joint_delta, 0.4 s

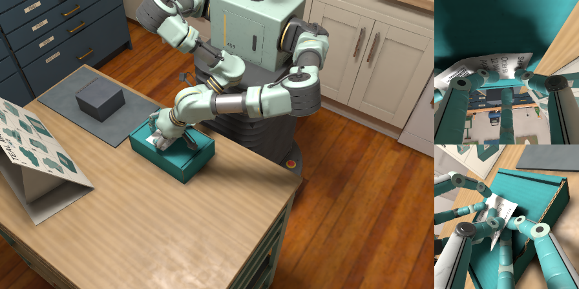R joints 117 -10 -118 123 -152 126 98, 454 -12 93, 76 -36 -54, -58 1 -82, 0, tips 0 -11 146, 7 2 146, -3 0 145. L joints 108 25 -111 95 -71 51 68, 527 -24 95, 5 -58 -82, 91 37 -20, 27, tips 0 22 146, 16 -11 146, -20 -11 147. Torso joints 224. Base. Camera 1082 609 1031, -51 -38 -77, -58 81 -1

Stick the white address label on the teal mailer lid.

R501500501501500501500501t500510494i483493489m515493489 L495499498500498495501509t500502501i513500503m500500500 B500500500
